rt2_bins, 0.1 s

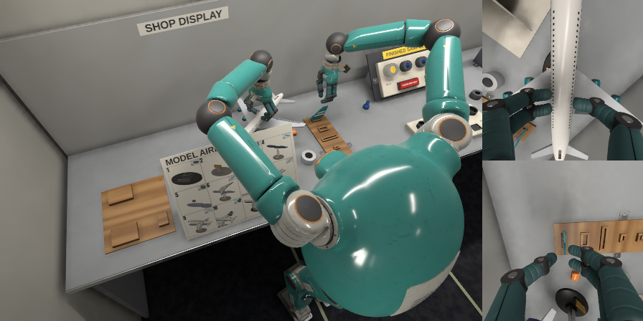R 488 -252 135, 0 1 -100, -99 17 0, 17, tips 0 -17 145, 12 16 147, -12 17 146. L 518 35 150, 0 0 -100, 91 42 0, 27, tips 0 22 129, 12 -22 131, -12 -21 130. Base. Camera -160 471 930, 54 -28 -80, -49 -87 -3

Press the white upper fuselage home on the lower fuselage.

0 128 128 128 128 128 128 221 128 128 128 128 128 128 128 128 128 128 129 128 127 128 129 216 128 124 128 128 131 128 128 130 128 128 128 128
